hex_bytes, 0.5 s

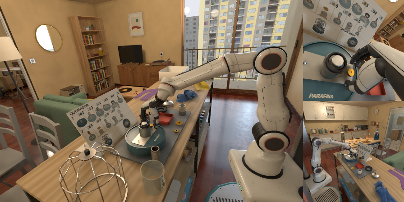R -47 506 804, 1 100 1, -71 0 70, 62, tips 21 25 176, 34 107 178, 9 108 178, -14 57 94, -30 55 85. Camera 1426, -3 40 92, 100 8 0

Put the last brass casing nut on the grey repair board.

7FC7EE80B800800800AB880384A8008007A17FE7FF7AA800800800800800800800
